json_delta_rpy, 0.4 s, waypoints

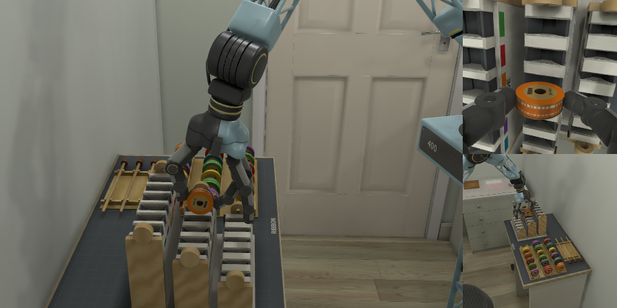R 697 1 174, 23 -7 -97, -94 24 -24, 46, tips 0 -36 175, 30 94 176, 0 34 178, -30 95 176. Base. Camera 854 929 727, -20 -87 -44, -97 23 0

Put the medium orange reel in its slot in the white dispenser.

{"arm": {"position": {"x": 1.3, "y": -1.5, "z": -20.1}, "grip": 0.20, "thumb": {"thumb_x": 0.0, "thumb_y": 9.0, "thumb_z": -2.0}, "index": {"index_x": 0.0, "index_y": 0.8, "index_z": 0.0}, "middle": {"middle_x": 0.0, "middle_y": -14.0, "middle_z": -4.0}, "ring": {"ring_x": 0.0, "ring_y": -0.1, "ring_z": 0.0}}}
